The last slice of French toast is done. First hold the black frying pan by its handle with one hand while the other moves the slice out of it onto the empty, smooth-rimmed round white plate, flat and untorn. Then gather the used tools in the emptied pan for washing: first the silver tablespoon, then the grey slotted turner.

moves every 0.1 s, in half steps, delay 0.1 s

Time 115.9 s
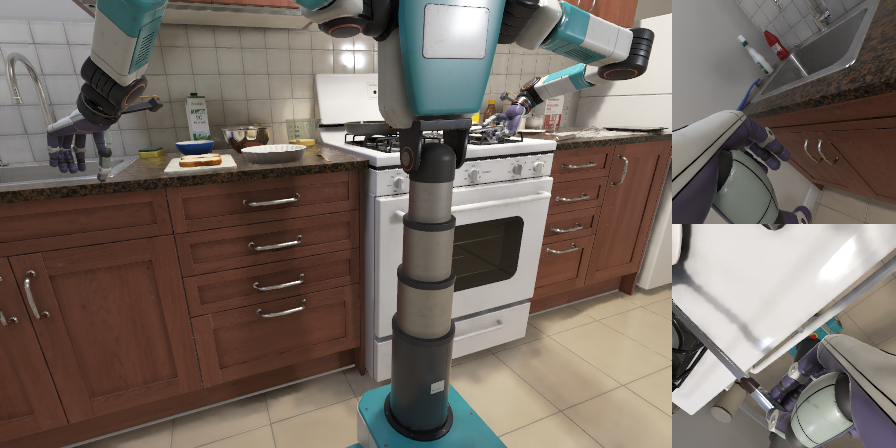C519 R624523550408504461502600504006t515537622i522559622m506557622r492529564l483531557e680475487 L377526423477597509590524464049t515485622i521420623m504420623r488419619l472418606e465447363

R502546496516502506500e496518488
R500546498516502504500 L500500500
R500540500514500504500
R500532500512500502500
R500518500
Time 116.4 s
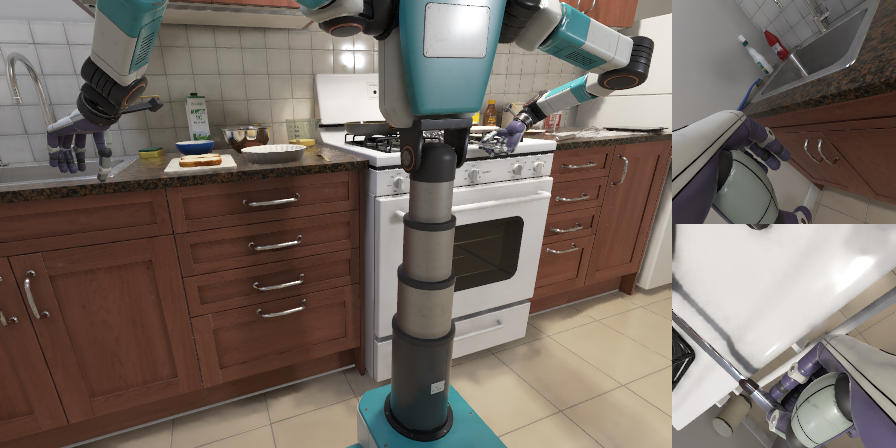C519 R624535549408504461497598518006t515537622i524559622m506557622r492529564l483531557e679481485 L377526423477597509590524464049t515485622i521420623m504420623r488419619l472418606e465447362

Rt499513495i499495499m500493497
Rt500505499i500498500m500498499r500500499
Rt500499500i500501500m500501500r500500499
Rr499500500
Rt500500499i500501500m500501500r499500500
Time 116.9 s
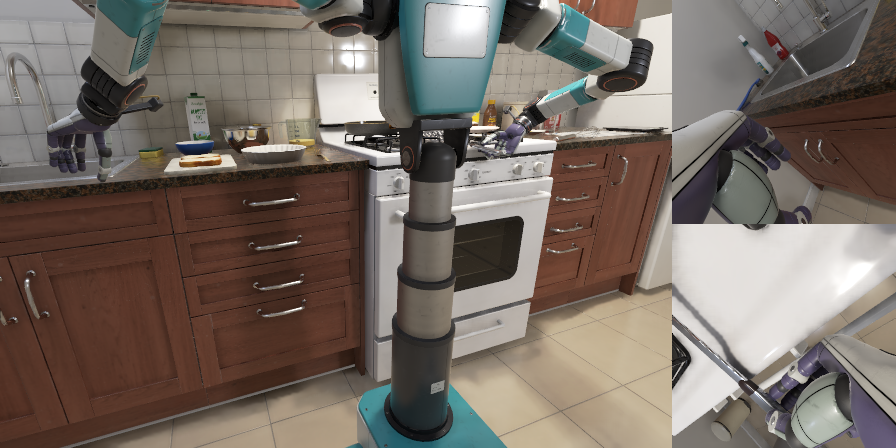C519 R624536549408505462498598519009t515536622i524560622m506558623r492529564l483531557e678482484 L377526423477597509590524464049t515485622i521420623m504420623r488419619l472418606e465447362

Rt500500499i500501500r500500499
Rt500498500i500503501m500503500r501500500
Rt500493500i500507501m500507500r500500503l500500502
Rt500490500i500509500m500510500r500501506l500499506
Ri500507500m500508500l500500509
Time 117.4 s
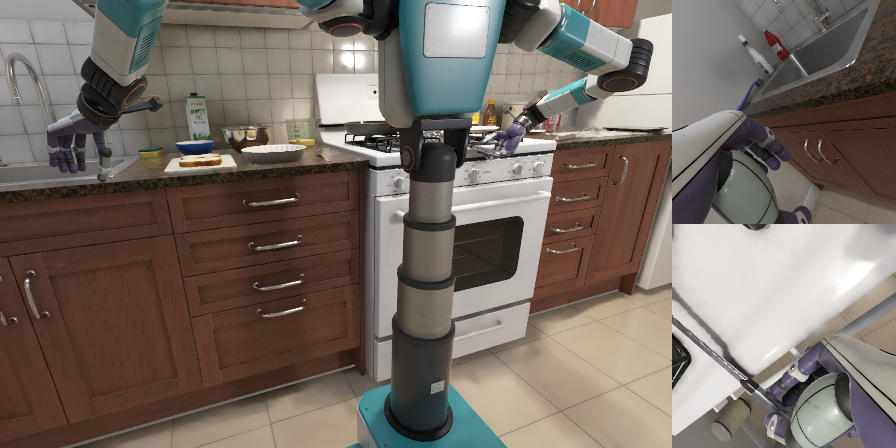C519 R624536549408505462498598519022t515529622i524567623m506566623r492529568l483531559e678482484 L377526423477597509590524464049t515485622i521420623m504420623r488419619l472418606e465447362

Rr499502509l500500505
Ri500501499l500501507
Rr499502504l500501506
Rr500501503l500501506
R504500500l500501502
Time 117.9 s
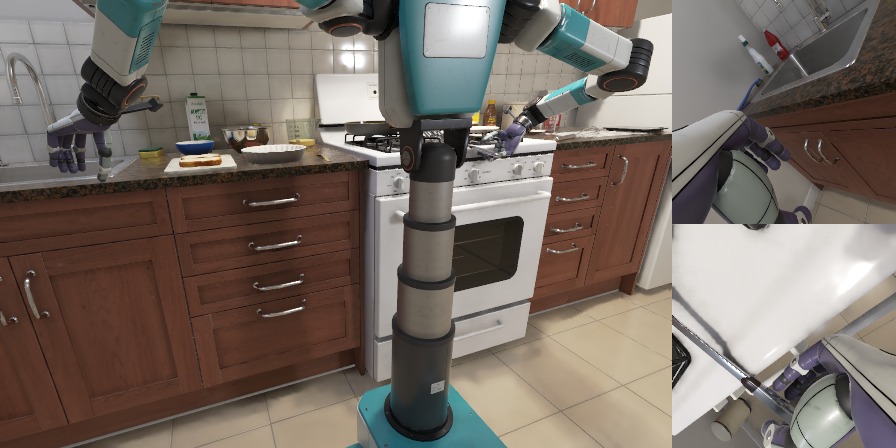C519 R624536549408505462498598519030t515525622i524570623m506570623r491531577l482531568e678482484 L377526423477597509590524464049t515485622i521420623m504420623r488419619l472418606e465447362

R514498502l500501502
R524498506500500502500
R532496508
R536496508
R534498510 L500500500
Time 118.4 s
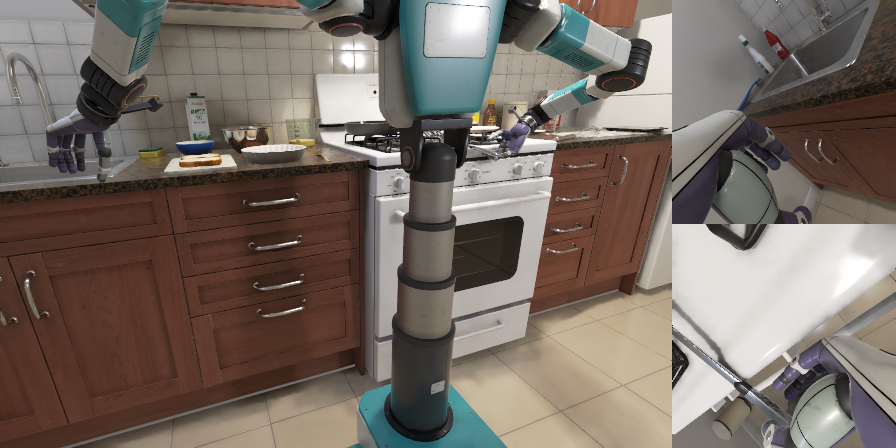C519 R631536551408505462497598520030t515525622i524570623m506570623r491531579l482532570e678482486 L378526422477597509590525464049t515485622i521420623m504420623r488419619l472418606e465447362

R532500510 L498500504
R520498506
hold
hold
hold
hold
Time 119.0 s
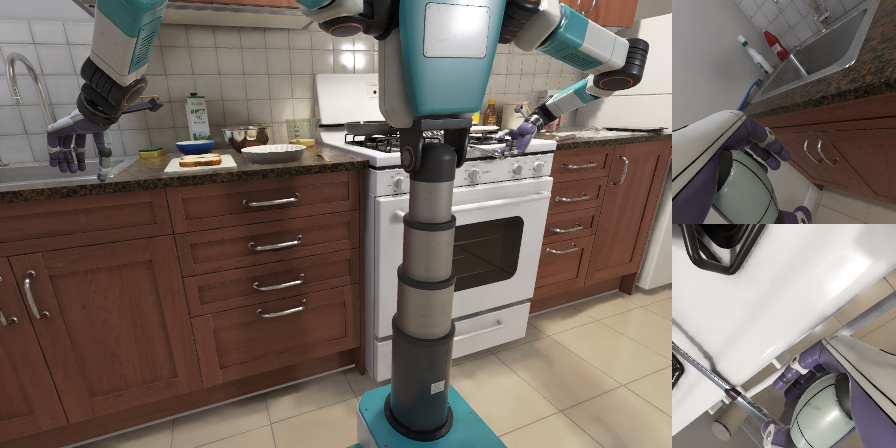C519 R635536552408505462497598519030t515525622i524570623m506570623r491531579l482532570e678481487 L377526423477597509590524464049t515485622i521420623m504420623r488419619l472418606e465447362

hold
R500492500 L500492496
R500480500e498494496 L500478498e500478498
R500466500e494486492 L502464500e498464498
R500454500e494476492 L502454500e498454498
R500448498e498470492 L500450498e498450498
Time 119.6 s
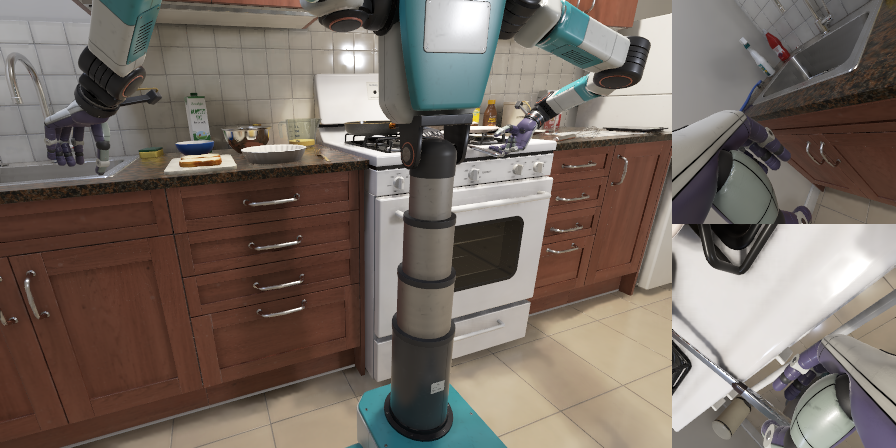C519 R635531552408505462497598519030t515525622i524570623m506570623r491531579l482532570e678480487 L377522423477597509590525464049t515485622i521420623m504420623r488419619l472418606e465443362

R500452500e498468496 L500454500e498454500
R500460500e498468498 L500460500e498460498
R500462500e498468498 L500462500e498462498
R500464498e498468498 L500464500e498464498
R500460498e498466498 L500460500e498462500
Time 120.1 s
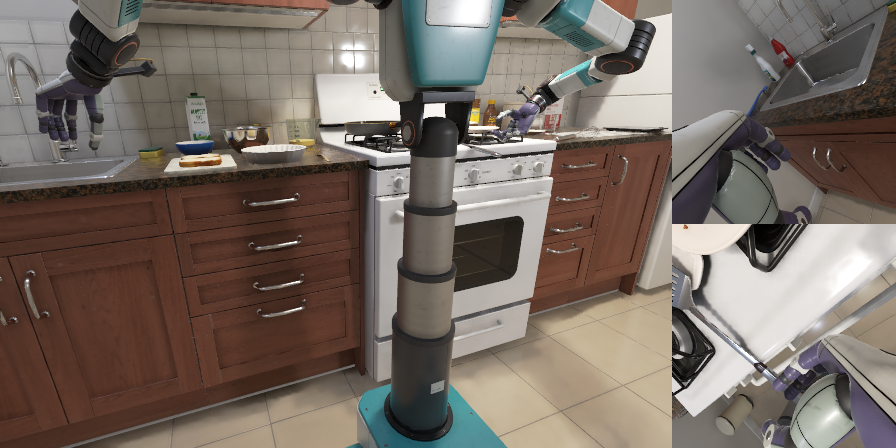C519 R635518553408505462497598519030t515525622i524570623m506570623r491531579l482532570e677469485 L377509423477597509590524464049t515485622i521420623m504420623r488419619l472418606e464428362

R500460498e498466498 L500460496e498462498
R500460500e498466500 L500460500e498460500
R498462502e498466500 L500462500e498460500
R498462502e498466502 L500462498e500462500
R500468500e496470502 L500466498e498468500
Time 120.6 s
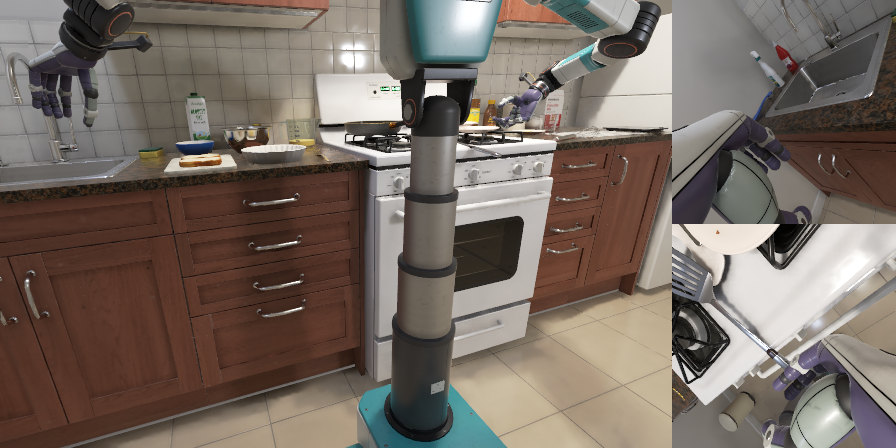C519 R635507552408505462497598519030t515525622i524570623m506570623r491531579l482532570e676460485 L377498423477597509590524464049t515485622i521420623m504420623r488419619l472418606e464417362

R502478500e494476500 L500478500e498476500
R500490500 Le500490498
R500498498 L500498502
hold
hold
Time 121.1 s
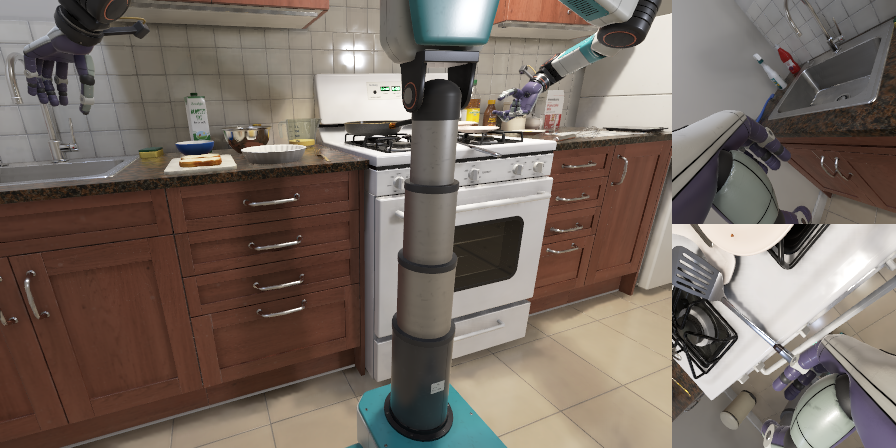C519 R635504552408505462497598519030t515525622i524570623m506570623r491531579l482532570e676457485 L377494423477597509590524464049t515485622i521420623m504420623r488419619l472418606e464415362

hold
hold
Rt500496502i500506501m500503501r500500501
Rt500485503i499517500m500512502r499505516l499501507
Rt500474502i498527498m499524502r496525536l496514525
Rt501471499i498527496m498529500r496558540l491541534
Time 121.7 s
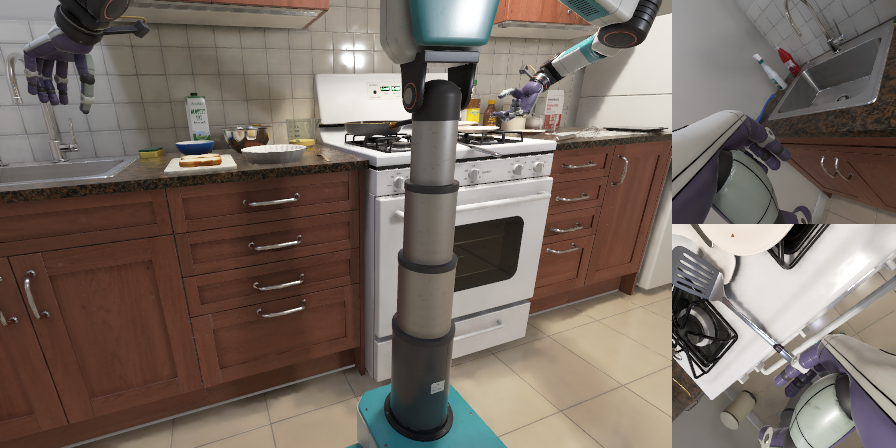C519 R635503552408505462497598519048t514516624i523581623m506577624r491533588l482533575e676457485 L377494423477597509590524464049t515485622i521420623m504420623r488419619l472418606e464415362

Rt501479497m498523498r496562525l491559523
Rr500545506l491553504
Rt500496499r501524497l497531494
Rr501511497l500513494
L500500500
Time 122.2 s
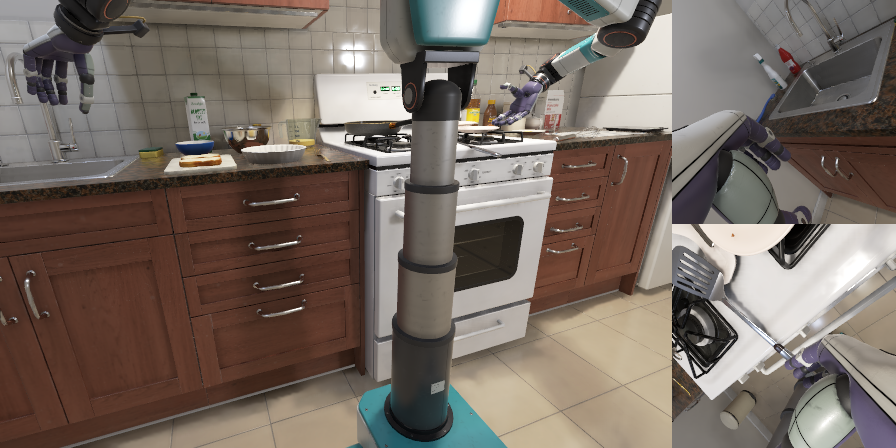C519 R635503552408505462497598519093t515490622i522603619m504605623r487602621l470598600e676457485 L377494423477597509590524464049t515485622i521420623m504420623r488419619l472418606e464414361

R498500502l501503498
R494502506502502500500l500501499
R488504510506506502500 L500498500
R480504514508508504500e496508494
R474504520510510506500l500499501e496508494
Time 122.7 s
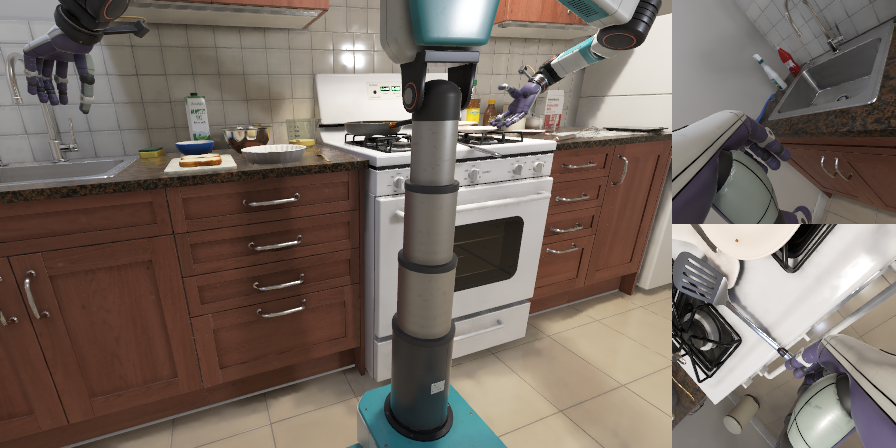C519 R633504554407505465496597522093t515490622i522603619m504605623r488606619l471601598e675458485 L377494423477597509590524464049t515485622i521420623m504420623r488419619l472418606e464415362

R468506526514514508500l501499501e496512494 L500500498
R462506532516516508500e494516490
R458504536518520510500l500501499e492520490
R456500540518524512500e490522488
R452496544518526514500e488524488
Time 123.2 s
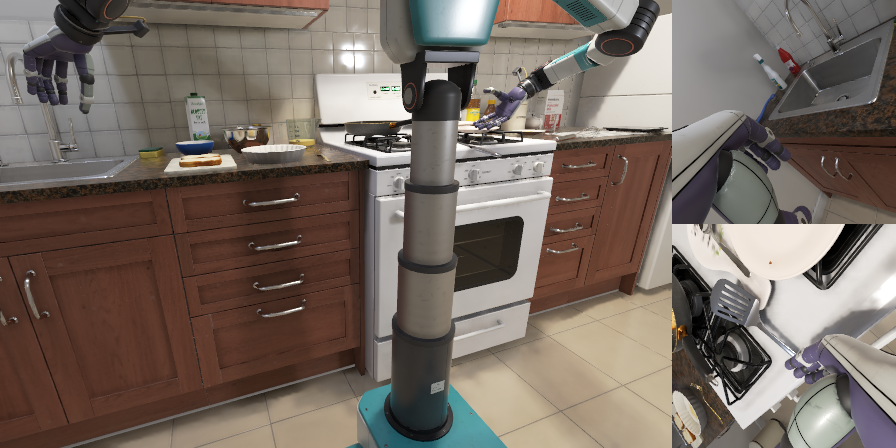C519 R623505563402500479493593536093t515490622i522603619m504605623r488606619l472601599e674461483 L377494423477597509590524464049t515485622i521420623m504420623r488419619l472418606e464414362

R450492546520528514500l500500501e486526488 L500500500
R450488548520532516500l500500501e486526484
R452480550520536518500e484528484
R456476552520538520500e482530484
R460470550518542522500e480532484
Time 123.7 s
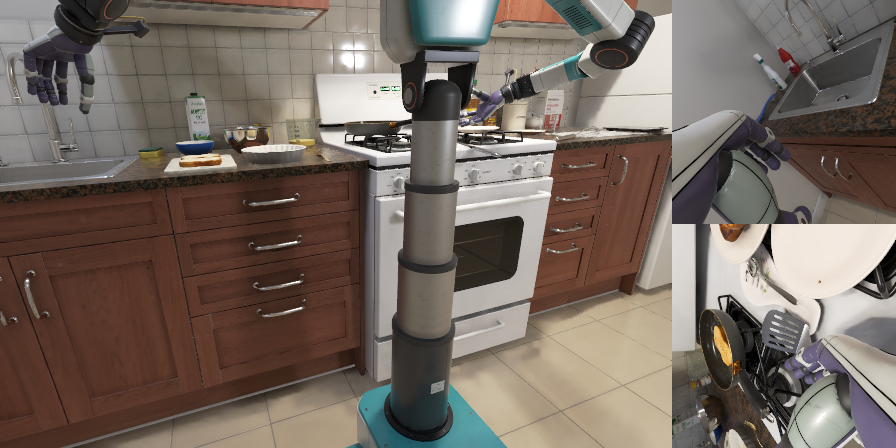C519 R609501577401486506492583555093t515490622i522603619m504605623r488606619l472601599e670468480 L377494423477597509590524464049t515485622i521420623m504420623r488419619l472418606e464415362

R464468548516544524500e478532484
R472464544514546526500e476532484
R480462538510548526500e474532484
R488462534508548528500e472532484
R492466530506548530500e470532488
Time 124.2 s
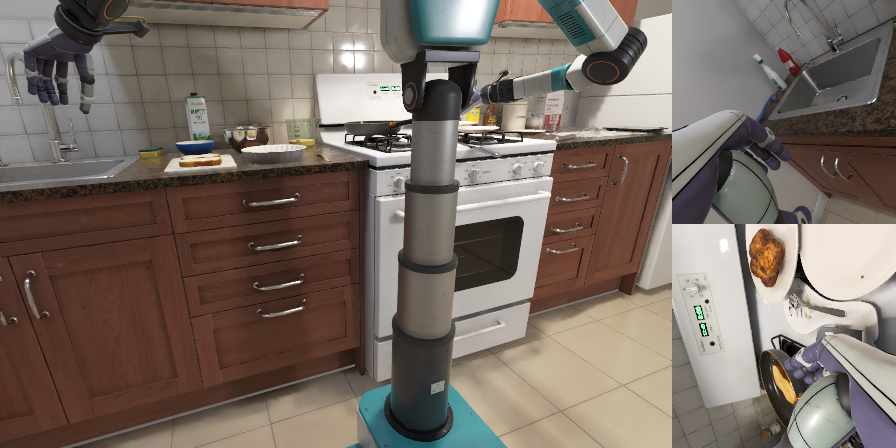C519 R602491590418462542500574567093t515490622i522603619m504605623r488606619l472601599e664477475 L377494423477597509590525464049t515485622i521420623m504420623r488419619l472418606e464414362

R498472522502550530500
R506476514498550528500
R512482504494550528500
R516488496490548530500
R518496488488546530500e470526490
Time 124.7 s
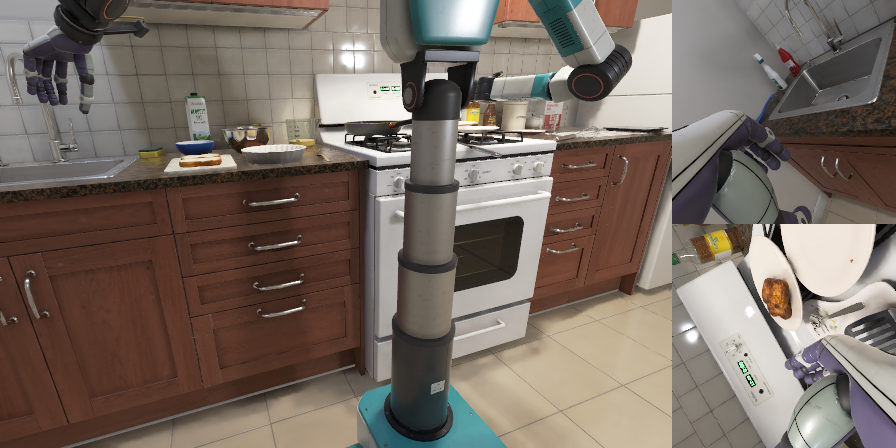C519 R604484595458446573510577563093t515490622i522603619m504605623r488606619l472601599e655486472 L377494423477597509590524464049t515485622i521420623m504420623r488419619l472418606e464415362

R518502480486544528500e468526490
R516508474484542528500e464526490
R510514468480540526500e464524492
R508518464478538524500e464524494
R504520460478534524500e466522494
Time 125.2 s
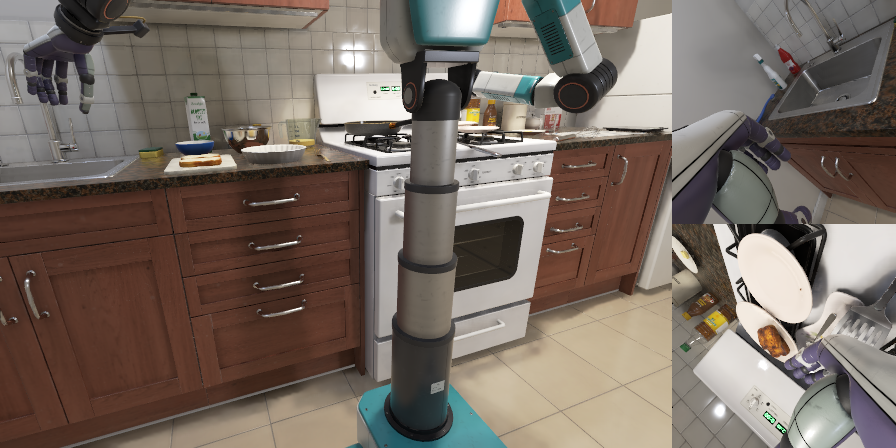C519 R610487589503454589511589545093t515490622i522603619m504605623r488606619l472601599e646493469 L377494423477597509590524464049t515485622i521420623m504420623r488419619l472418606e464414362

R500520456478530522500e468518494
R498520452478528520500e468516494
R496520452478526518500e470516496
R494520456478522516500e472514498
R492518458480518514500e474512498
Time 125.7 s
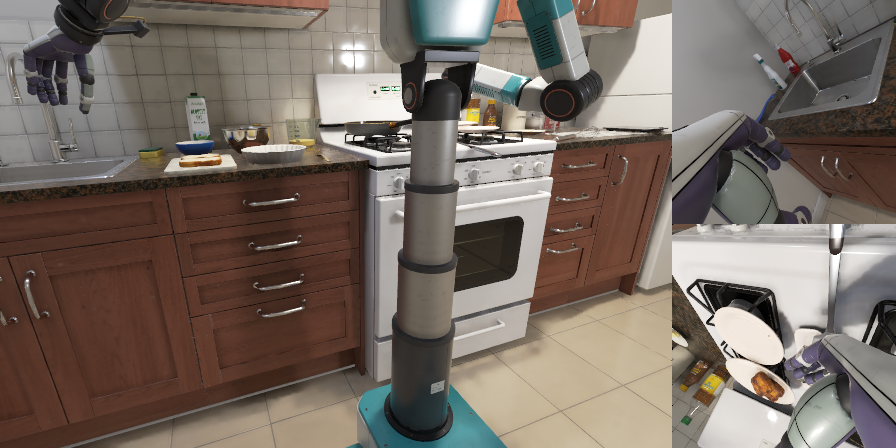C519 R611493577534477591503597523093t515490622i522603619m504605623r488606619l472601599e638498467 L377494423477597509590524464049t515485622i521420623m504420623r488419619l472418606e464415362

R492514460482516512500e478510498
R492512462484514512500e480510498
R492510468486510510500e484508498
R492508474488508506500e486506500
R494504480490506504500e488504500
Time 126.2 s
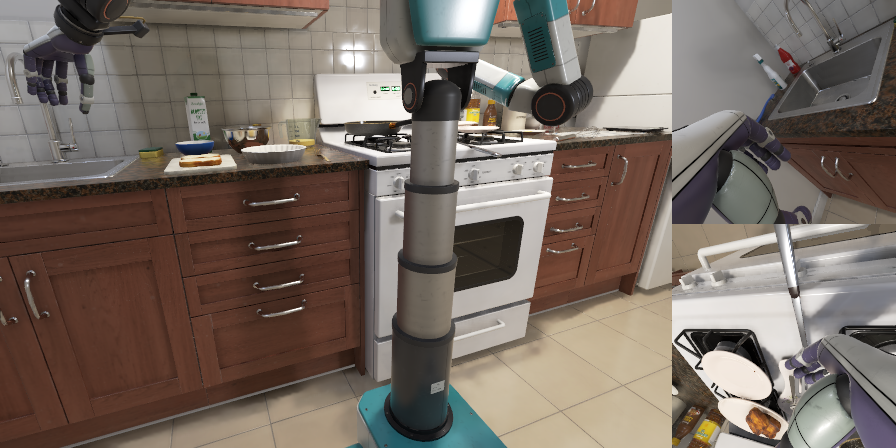C519 R609498566547497588495600506093t515490622i522603619m504605623r488606619l472601599e632501466 L377494423477597509590524464049t515485622i521420623m504420623r488419619l472418606e464414362

R496502488494504504500e492502500
R498502494
hold
hold
L500500502
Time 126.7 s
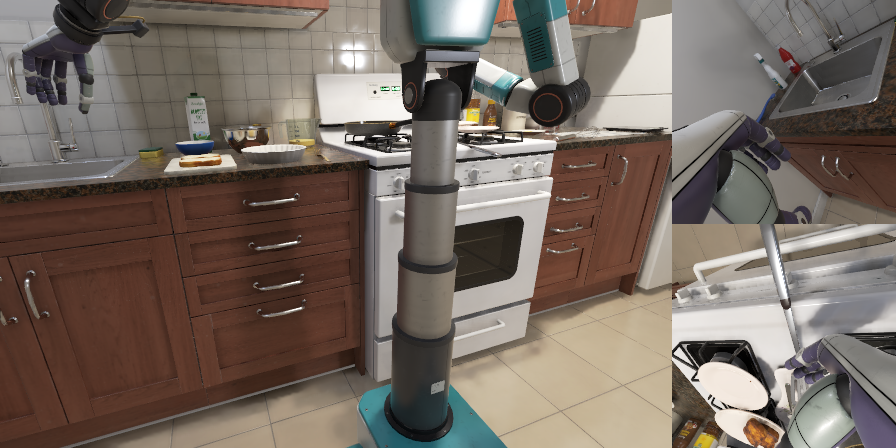C519 R608498564548500587493600504093t515490622i522603619m504605623r488606619l472601599e631501466 L378494422477597509590525464049t515485622i521420623m504420623r488419619l472418606e464414361

L498500506
hold
Rt500501500i499499500m500499500r500499500 L502498502
R500500496500502500500t500504500i499496501m500496500r500495500l500497502 L512494522500506500500
R500504492498506500500t500507500i500494502m500492500r500492500l500495503 L526488552500514500500
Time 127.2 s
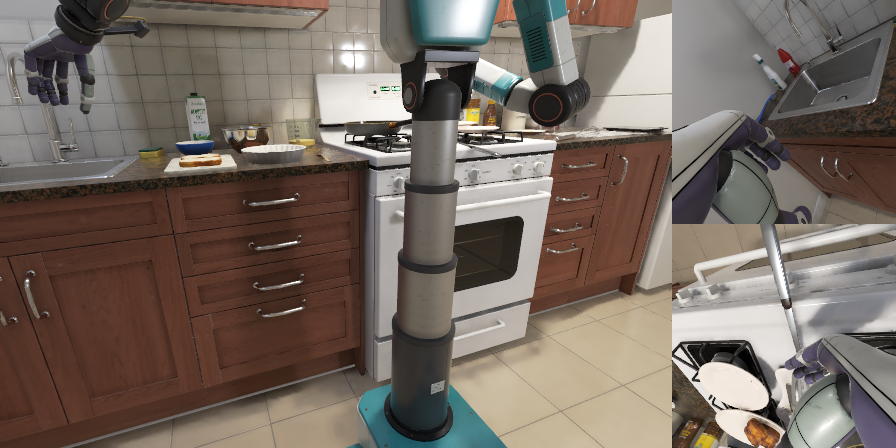C519 R608498564549500587493600504093t515491622i521603619m504604623r488605619l472601599e631501466 L378494424477597509590524464049t515485622i521420623m504420623r488419619l472418606e464415362

R500508488498508500500t500510500i500492503m500490500r500490500l500493504 L535482574500522500500
R500508486500510500500t500511500i500493502m500489500r500490500l501492504 L541480588500526500500
R502510484500512500500t500511500i500492502m500489500r500490500l501491504 L545480594500528500500
R502512484500512500500t500511500i500492501m500489500r500489500l501491503 L545478596500528500500
R502512484500514500500t500509500i500490501m500489500r500489500l500491503 L545480598502528500500
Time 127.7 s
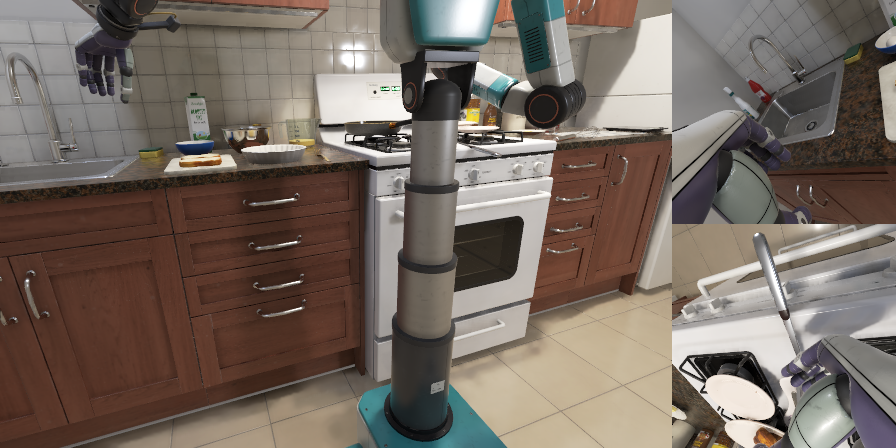C519 R609501560557501582493600504066t515507622i521590623m504587623r488588620l472588605e627502464 L389488449480597514578524442049t515485622i521420623m504420623r488419619l472418606e457411366

R502510482500514500500t500507500i500490500m500489500r500489500l500490503 L543480596502528500500
R502510482500514500500t500506500i500489500m500489500r500489500l500491502 L543480594500528500500
R502512482500514500500t500505500i500489500r500490500l500491501 L547480594500528500500
R504512484500514500500t500506500i500494500m500495500r500495500l500496501 L551480594502528500500
R504512482500514500500t500507500i500495500m500496500r500497500l500496500 L553480592502528500500
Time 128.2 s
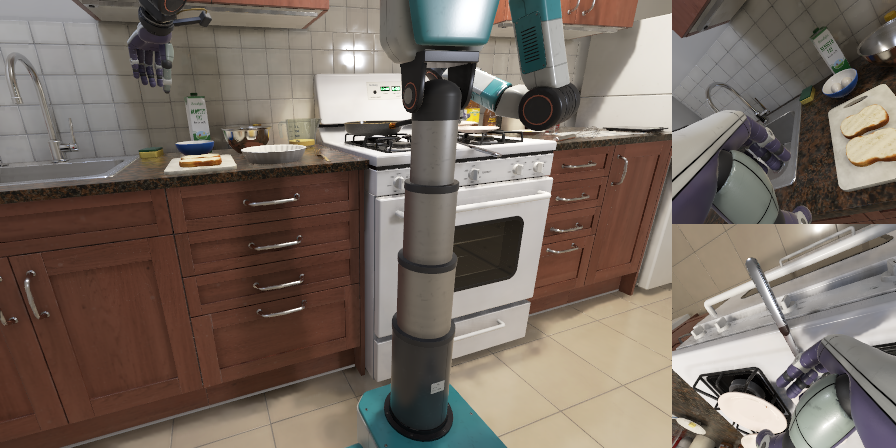C519 R610504555568501573494600505041t515517622i521574623m504573623r488572620l472574608e622503461 L402483476484597520560525424049t515485622i521420623m504420623r488419619l472418606e446409376

R502510482500514500500t500508500i500496500 L557482590502528500500
R502510482500514500500t500502499i500496500m500497500 L561486588502528500500
R504510480500512500500i500501500m500499500r500499500 L565486582502528500500
R504512482500512500500t500502500i500499500 L567486580502528500500
R502512486500514500500t500509498i500496499m500498499 L571488581502526500500
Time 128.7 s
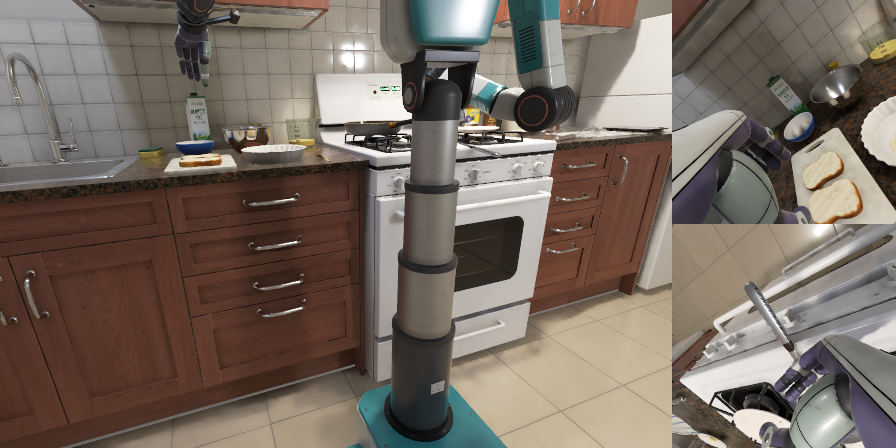C519 R612507550576501565495600505033t515522622i521571623m504569623r488571620l472572607e619504459 L417480498489597524540526412049t515485622i521420623m504420623r488419619l472418606e437411387

R500512486500514500500t500500501i500500501m500501500 L573492577504526500500
R500512482500514500500t500500501i500501500 L577492573504526500500
R502512480500514500500t500498501i500501500 L582492569504526500500
R504512482500514500500 L586494567504526500500
R506514482500514500500 L588496565502526500500
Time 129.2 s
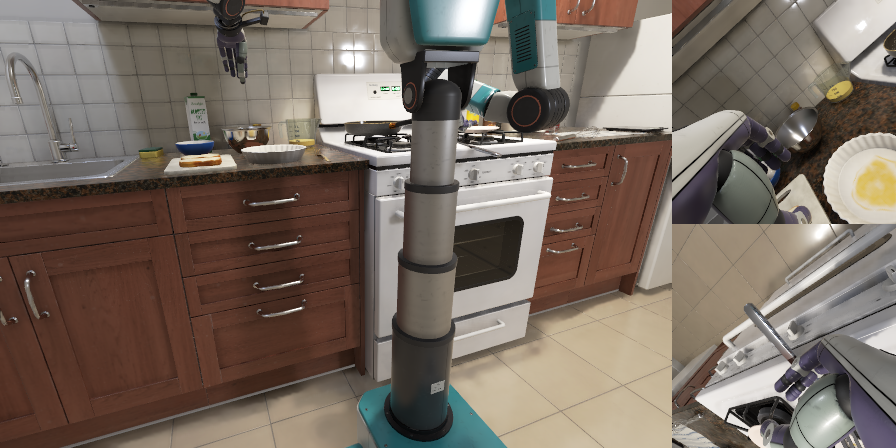C519 R612511545584500554496600506030t515525622i521570623m504570623r488570620l472572607e614505457 L440477520496596528515529405049t515485622i521420623m504420623r488419619l472418606e426419406

R504516482500514500500 L590498561502526500500
R504518482500514500500 L592500557504526498500
R504524484500514500500 L594500555504524498500
R504528484500512500500 L594502553504524500500e489530582
R502532484500512500500 L596504551504524500500e495526588
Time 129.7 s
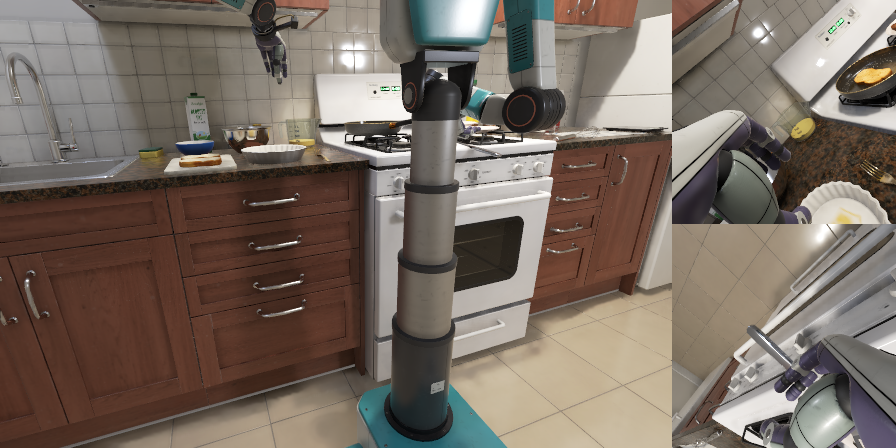C519 R613517540590500543496600507030t515525622i521570623m504570623r488570620l472572607e610505454 L466478536504595531493531405049t515485622i521420623m504420623r488419619l472418606e421429427

R502534486500510500500 L596502551506524500500
R502536490500508500500 L596504549504524500500
R502536492500506502500 L596508547504524500500
R502532494500504502500 L598510547504524500500
R502530496 L598512545504524500500e525528592
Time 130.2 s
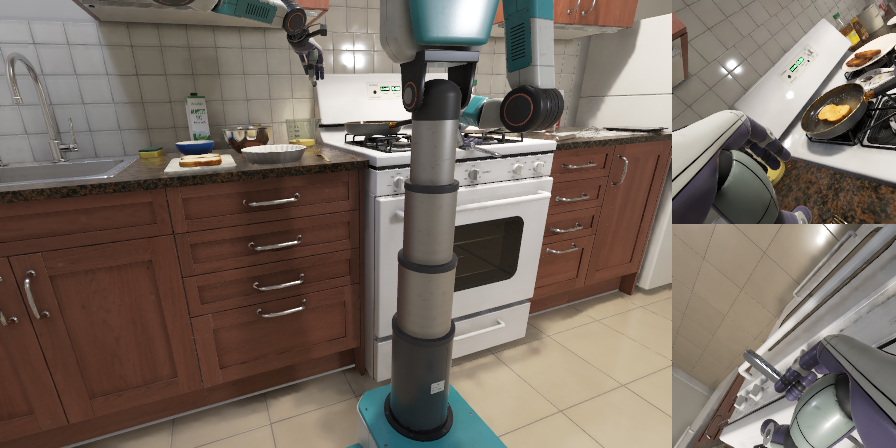C519 R614525537593501536497600507030t515525622i521570623m504570623r488570620l472572607e608505453 L489479549510594533474534410049t515485622i521420623m504420623r488419619l472418606e423435447

R500530498500502500500 L598514543506524500500e529528586
R500528498 L598518541506524500500e535526584
R500522500 L600522539504524500500
R500522500 L600524537504524502500
R500518500 L600526533506524502500
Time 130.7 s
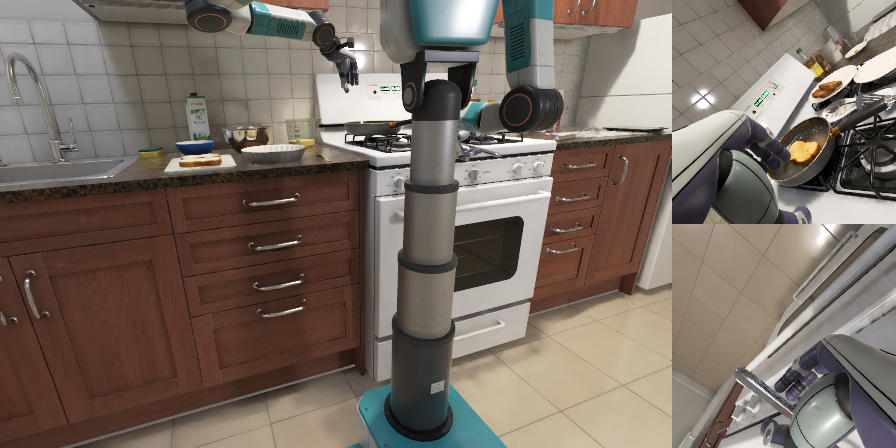C519 R614533537594500535497600507030t515525622i521570623m504570623r488570620l472572607e608505452 L516484561517593533454537419049t515485622i521420623m504420623r488419619l472418606e431443471

R500516498 L598528531506524502500
R500514498 L596532529506522502500e558518568
R500512500e510500506 L598534529506522502500
R502506500e512500508 L598538525506524502500
R502502500 L598540523506524504500
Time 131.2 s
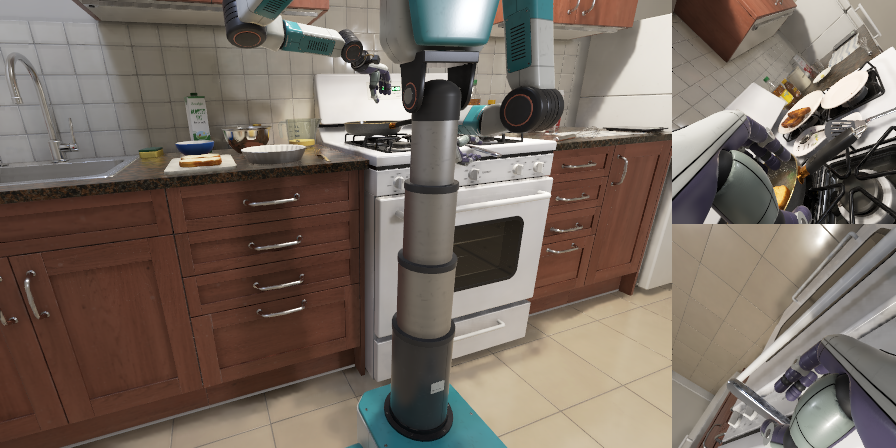C519 R614537537594500535497600507030t515525622i521570623m504570623r488570620l472572607e609505453 L544493569522592533436539434049t515485622i521420623m504420623r488419619l472418606e447449491

L590538519506522504500
R500498498 L582534515506520502500
L564530514506516502500
L550524512504512502500
L530512506502506500500
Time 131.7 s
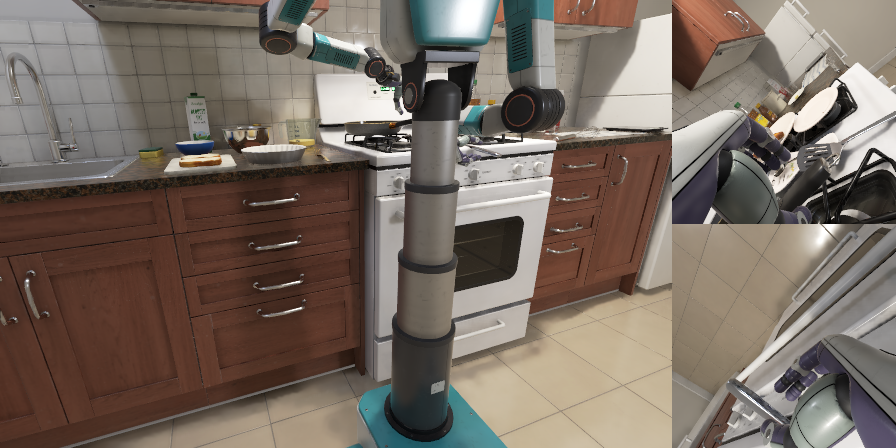C519 R614537537594501535497600507030t515525622i521570623m504570623r488570620l472572607e609505453 L565503575525591533424540449049t515485622i521420623m504420623r488419619l472418606e465451505

L512502500
hold
L498498500500500500500
hold
L500500500
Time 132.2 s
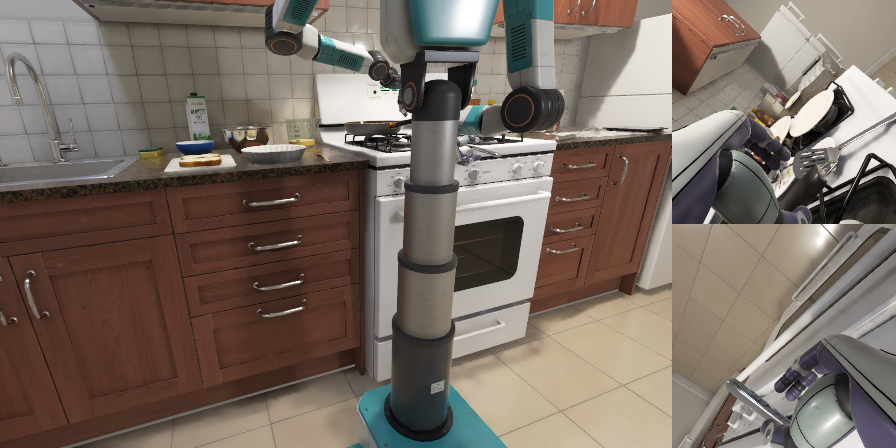C519 R614537537594501535497600507030t515525622i521570623m504570623r488570620l472572607e609505453 L568504575526591533423540450049t515485622i521420623m504420623r488419619l472418606e468451507

R508504502502500500500e516498506 L504516504
R518512508506500502500e538496514 L510538512
R530512514e540496516 L516548516
R534506514502500502500e540496516 L516548518
R530502512e540494516 L512538514
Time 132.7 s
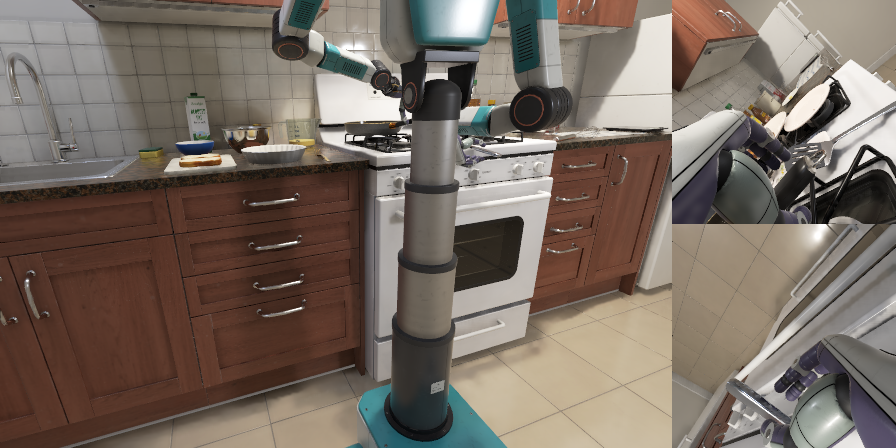C519 R619539539594501535496599510030t515525622i521570623m504570623r488570620l472572607e615504456 L570512578526591533423540450049t515485622i521420623m504420623r488419619l472418606e472454507

R528500510e536494514 L508528510
R520498506e524496508 L506518504
R508498502
hold
Rt500501500m500499500r500499500l500497500 L498498500t500501500i500502500m500501500l500501500
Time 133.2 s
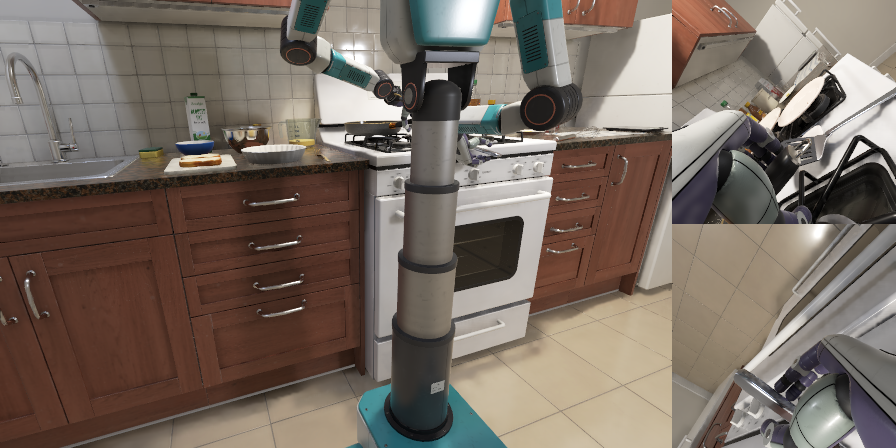C519 R624539541594501535495599510030t515525622i521570623m504570623r488570620l472572607e622503459 L572518580526591533423540450049t515485622i521420623m504420623r488419619l472418606e477458508

Rt500505500i500497500m500496500r500495500l500493500 Lt500498500i500505500m500504500r500504500l500504501
Ri500496500m500495500r500495500l500493500 L500498498t500497500i500505500m500505500r500505500
Rt500505500i500496500m500495500r500495500l500494500 Li500505500m500505500r500505500
Rt500505500i500496500m500495500r500495500l500496500 Lt500497500i500504500m500505500r500505500l500504501
Rt500505500i500496500m500495500r500495500l500497500 Lt500497500i500504500m500505500r500505500l500505501
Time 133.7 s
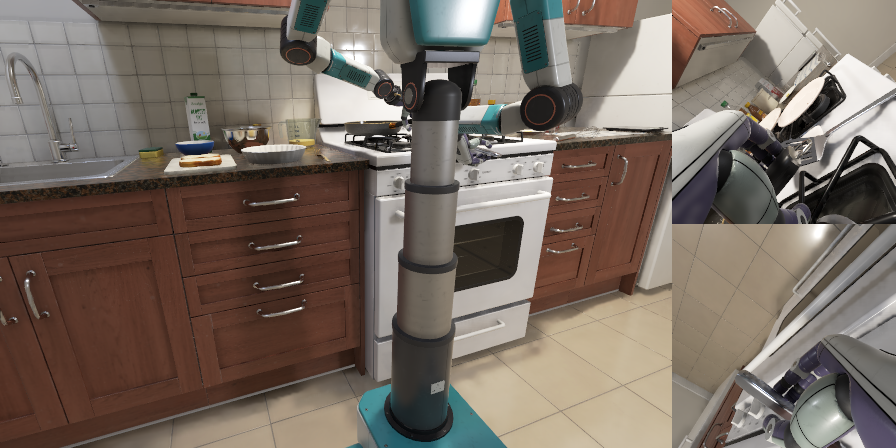C519 R624539541594501535495599510018t515531622i521565623m504564623r488564620l472564607e622503459 L572518580526591533423540450040t515482622i521427623m504427623r488425619l472422607e477458508

Rt500505500i500495500m500495500r500495500l500497500 Li500503500m500505500r500505500l501505501
Rt500504500i500495499m500495500r500495500 Lt500496500i500498500m500505500r500505500l501505500
Rt499504500i500495499m500495500r500495500l500497500 Lt500496500m500505500r500505500
R500500500t499500500i500496499m500495500r500495500 L500500500t500496500m500505500r500499500l500503500
Rt500502499i500503500m500499499r500499500l501497500 Lt500496500m500505500r500498500l500505500
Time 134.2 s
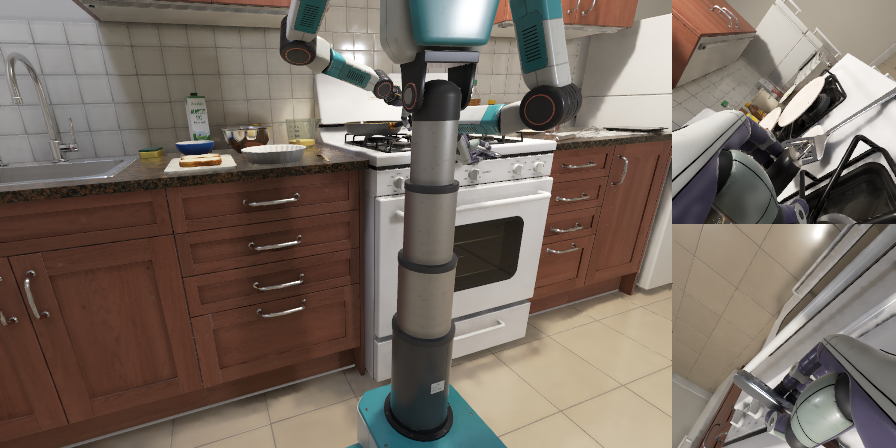C519 R624539541594501535495599510009t515535623i521559622m504558624r488557620l472559607e622503459 L572518580526591533423540450032t515477622i521426623m504434623r488431620l473430608e477458508

Rt501509496i500501500m500498498r500498499 Lt500496500m500506500l500506500
Rt502516494i500498500m500497498r500497499 Lt500496500i500499500m500501499
Rt502518493i500493499m500495498l500499500 Lt500496500l500505500
Rt501516494m501494498r500496498 Lt500496500l500505500
Ri499492498m501492497r501495498l500499500 Lt500496500l500499500
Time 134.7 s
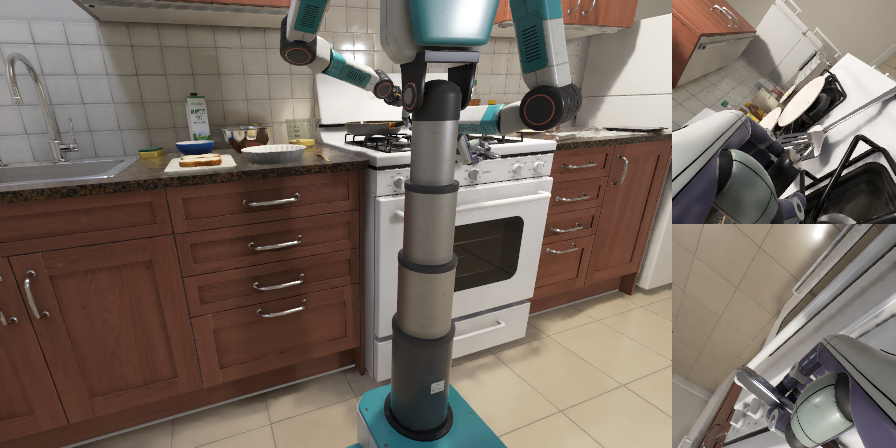C519 R624539541594501535495599510007t516538621i521560622m504559623r487557620l472558608e622503459 L572518580526591533423540450026t515472622i521425623m504437622r488428620l472436608e477458508

Ri499493498l500499500 Lt500496500i500499500m500499500l500498500
Ri499494498m500493497r501496499 Lt500496500
Lt500497500
Lt500497500m500499500
Lt499497500
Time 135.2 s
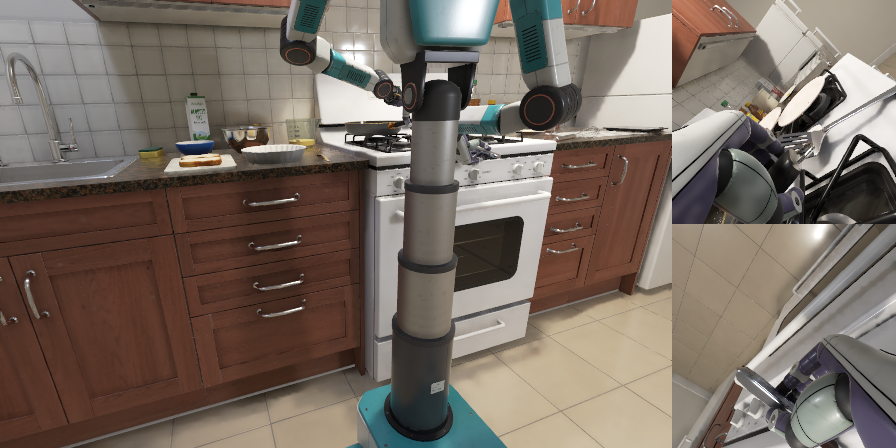C519 R624539541594501535495599510006t516538622i520559622m504558623r488557620l472557607e622503459 L572518580526591533423540450022t516467622i521424623m504436622r488428620l472435608e477458508

Lt499497500
Lm500499500
Lt500498500
Lt500501500r500501500l500497500
Lt501495498i499503500m500501500
Lt502489495i499507499m500503499r500502499
Lt502486494i500508499m500504499r500503499
